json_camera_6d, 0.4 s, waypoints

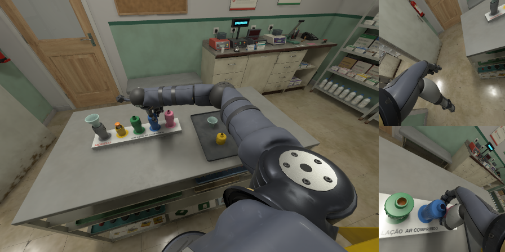R -187 -46 723, 1 71 71, 16 -70 70, 30, tips 3 27 122, 23 74 125, 6 70 124, -10 41 57, -22 42 51. L -578 330 69, 0 71 70, 65 53 -54, 96, tips 15 12 123, 21 -106 124, 4 -106 125, -13 -107 122, -28 -104 102. Base. Head -41 45. Camera 578, 0 -71 -70
{"right": {"position": [-0.187, -0.046, 0.723], "rotation": [-0.988, -0.102, 0.117, 0.155, -0.700, 0.697], "gripper": 0.030, "thumb": [0.003, 0.027, 0.122], "index": [0.023, 0.074, 0.125], "middle": [0.006, 0.070, 0.124], "ring": [-0.010, 0.041, 0.057], "little": [-0.022, 0.042, 0.051]}, "left": {"position": [-0.578, 0.330, 0.069], "rotation": [0.760, -0.457, 0.462, 0.650, 0.534, -0.540], "gripper": 0.096, "thumb": [0.015, 0.012, 0.123], "index": [0.021, -0.106, 0.124], "middle": [0.004, -0.106, 0.125], "ring": [-0.013, -0.107, 0.122], "little": [-0.028, -0.104, 0.102]}, "base": [0.000, 0.000, 0.000], "head": [-0.708, 0.781]}

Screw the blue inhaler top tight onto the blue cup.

{"right": {"position": [-0.197, -0.046, 0.721], "rotation": [-0.989, -0.104, 0.109, 0.151, -0.696, 0.702], "gripper": 0.037, "thumb": [0.005, 0.022, 0.123], "index": [0.023, 0.078, 0.125], "middle": [0.006, 0.074, 0.124], "ring": [-0.010, 0.041, 0.057], "little": [-0.021, 0.041, 0.052]}, "left": {"position": [-0.581, 0.331, 0.070], "rotation": [0.760, -0.459, 0.460, 0.650, 0.533, -0.541], "gripper": 0.096, "thumb": [0.015, 0.012, 0.123], "index": [0.021, -0.106, 0.124], "middle": [0.004, -0.106, 0.125], "ring": [-0.013, -0.107, 0.122], "little": [-0.028, -0.104, 0.102]}, "base": [0.000, 0.000, 0.002], "head": [-0.708, 0.781]}
